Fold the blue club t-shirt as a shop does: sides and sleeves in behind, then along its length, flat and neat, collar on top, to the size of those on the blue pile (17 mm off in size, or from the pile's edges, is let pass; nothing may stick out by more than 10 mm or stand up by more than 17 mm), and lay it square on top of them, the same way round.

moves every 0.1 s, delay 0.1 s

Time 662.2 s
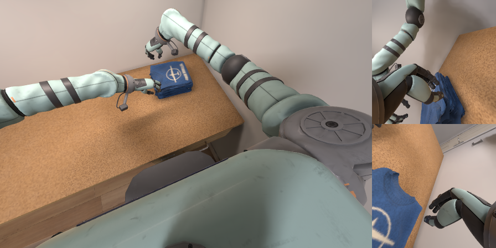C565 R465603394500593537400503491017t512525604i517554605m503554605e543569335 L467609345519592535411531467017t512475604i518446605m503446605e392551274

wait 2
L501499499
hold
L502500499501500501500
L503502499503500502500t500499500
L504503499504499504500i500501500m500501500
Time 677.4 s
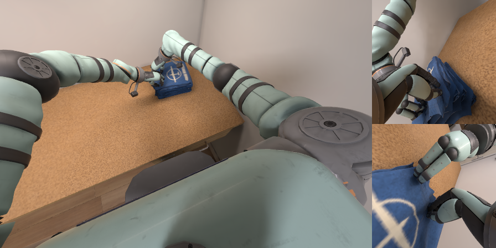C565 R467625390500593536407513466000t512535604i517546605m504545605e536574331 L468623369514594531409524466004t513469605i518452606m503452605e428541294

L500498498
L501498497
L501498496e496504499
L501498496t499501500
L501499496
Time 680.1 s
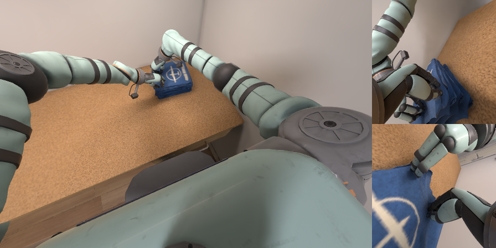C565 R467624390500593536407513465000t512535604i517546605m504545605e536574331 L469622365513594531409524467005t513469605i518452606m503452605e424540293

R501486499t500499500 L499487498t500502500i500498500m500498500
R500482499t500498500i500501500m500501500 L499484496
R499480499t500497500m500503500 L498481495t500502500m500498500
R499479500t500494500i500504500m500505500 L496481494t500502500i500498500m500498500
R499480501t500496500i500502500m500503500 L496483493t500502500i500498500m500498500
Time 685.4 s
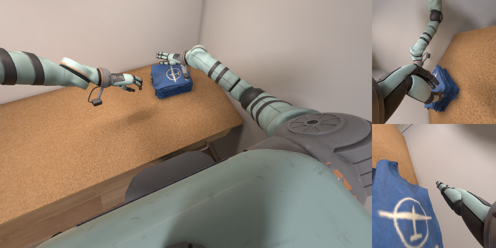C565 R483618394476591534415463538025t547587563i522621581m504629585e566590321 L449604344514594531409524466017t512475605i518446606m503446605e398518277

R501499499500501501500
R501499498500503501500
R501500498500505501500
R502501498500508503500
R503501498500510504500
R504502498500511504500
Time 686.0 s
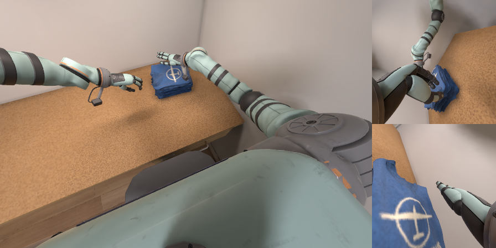C565 R484619394476590536419461545025t547587563i522621581m504629585e566593319 L449604344514594531409524466017t512475605i518446606m503446605e398518277

R504503498500512504500
R504504498500512504500
R504504498500513504500
R505505498500513504500
R505506498500513504500
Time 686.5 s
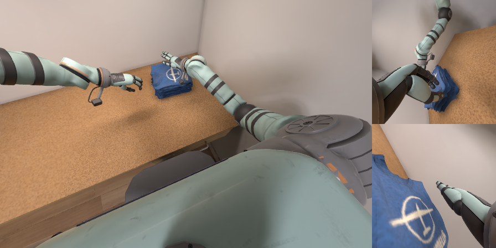C565 R486621394478589540435456562025t547587563i522621581m504629585e562602310 L449604344514594531409524466017t512475605i518446606m503446605e398518277

R505507498500513504500
R505507498500513505500
R505507499500512504500
R505508498500512503500e488506488
R504506498500510503500e493503492
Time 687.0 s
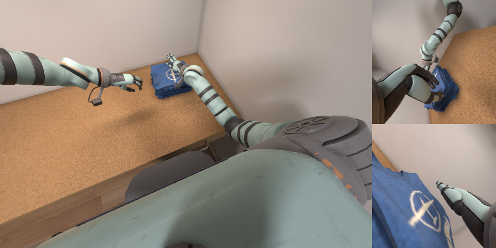C565 R489626394480587544456452576025t547587563i522621581m504629585e553610300 L449604344514594531409524466017t512475605i518446606m503446605e398518277

R503505499500508503500e493502495
R502504499500506502500e495501497
R501501499500504501500e498500500
R501499499e500500501
R501499499e500500501
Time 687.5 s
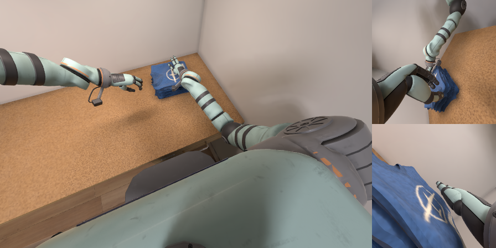C565 R490629394483587547470450581025t547587563i522621581m504629585e551611297 L449604344514594531409524466017t512475605i518446606m503446605e398518277

Re500499501
hold
hold
hold
R500499499e503499503
R500500499e505498505
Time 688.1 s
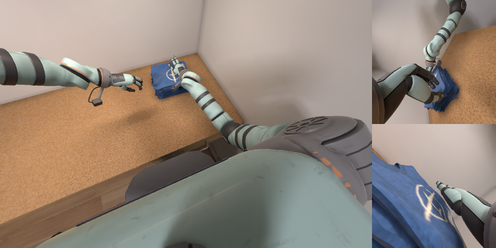C565 R491630394483587547470450581025t547587563i522621581m504629585e551611297 L449604344514594531409524466017t512475605i518446606m503446605e398518277

R500502499e505498505
R501503499e503498504
R501504499
R501504499499500500500
R500504498
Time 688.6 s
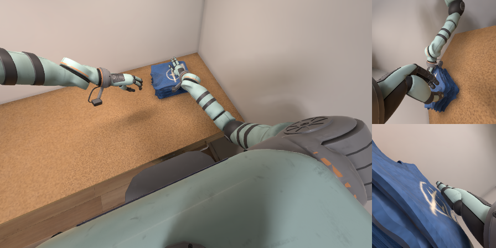C565 R491632394483587547470450581025t547587563i522621581m504629585e553611298 L449604344514594531409524466017t512475605i518446606m503446605e398518277

R500504499
R500504499
R500504499499500500500
R501504499
R501503499
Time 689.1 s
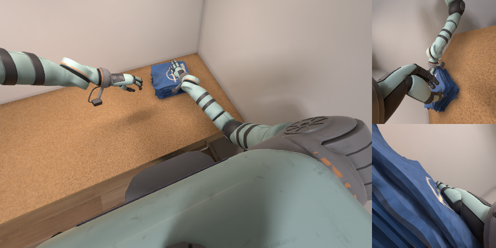C565 R491635394483588545470452582025t547587563i522621581m504629585e553611298 L449604344514594531409524466017t512475605i518446606m503446605e398518277

R500503498
R500504498
R500504499499500499500
R500503499
R501502499
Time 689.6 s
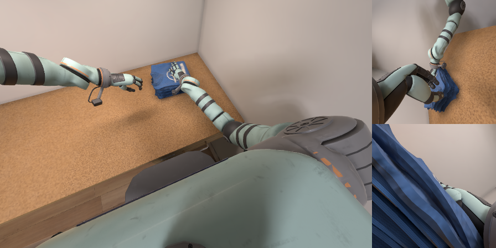C565 R491638393484588544469453583025t546587563i522621581m504629585e552611297 L449604344514594531409524466017t512475605i518446606m503446605e398518277

R501502499
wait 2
Ri501499501
Rm500499501
R501498500
R501496500t500500499
R500492500501500500500
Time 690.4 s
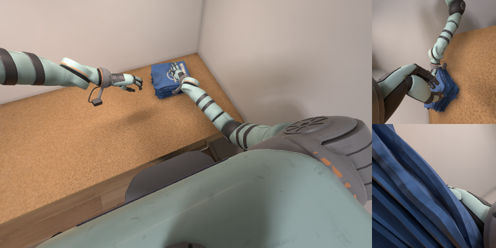C565 R491638394484588544469453583025t546587563i523620581m504629586e552611298 L449604344514594531409524466017t512475605i518446606m503446605e398518277

R500489500
R500487499501500501500t500501500
R500486499502500501500t500500501i499500500
R500486499
R500487499501500500500
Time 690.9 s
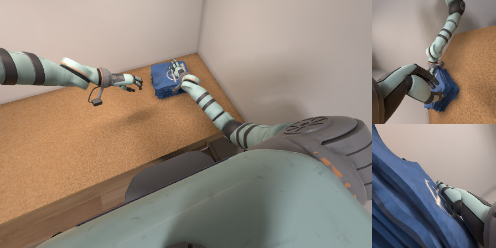C565 R491633394483587546470451582024t547587562i523620581m504628586e553611297 L449604344514594531409524466017t512475605i518446606m503446605e398518277

R500490500
R500493500
hold
hold
hold
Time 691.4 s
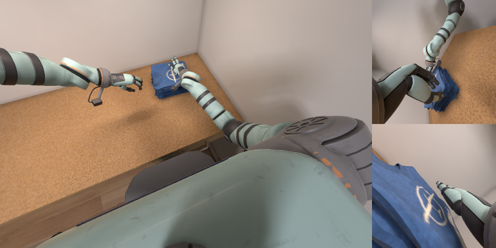C565 R491629394483587547470450581025t546587563i522620581m504628586e553611298 L449604344514594531409524466017t512475605i518446606m503446605e398518277

R500497499
R500496500499501500500
R499494502497502500500
R498491503496503500500
R498488503494503499500e491493511
R497486504493504499500e493490516
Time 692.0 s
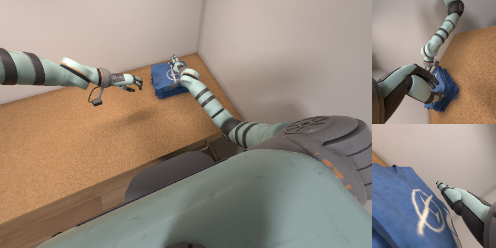C565 R490627395484589544472454584025t546587563i522620581m504628586e550610299 L449604344514594531409524466017t512475605i518446606m503446605e398518277

R497484506491505499500e491487520
R497484507490506498500e485486520
R496483507489506498500e484483520
R495483507489506499500e485480522
R495484507489507498500e486478523
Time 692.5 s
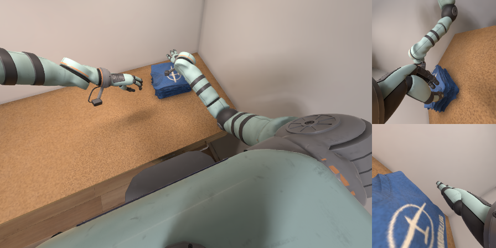C565 R488620398490595528480470593025t546587563i522620581m504628586e545603309 L449604344514594531409524466017t512475605i518446606m503446605e398518277

R495485507489507498500e486477523
R495485507489506499500e483476520
R495486507489506499500e483474519
R495486506489506498500e484471519
R496487506489507498500e482470517
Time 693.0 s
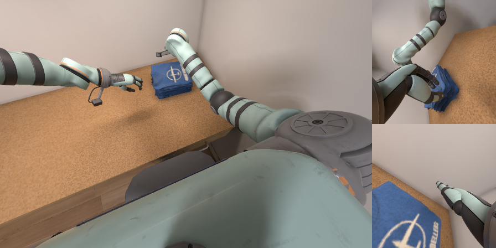C565 R485613402495600508491492599025t546587563i522620581m504628586e536591320 L449604344514594531409524466017t512475605i518446606m503446605e398518277

R495488507490507499500
R495490506490506499500
R496491505491505498500
R496492504492504499500
R497494503494503499500
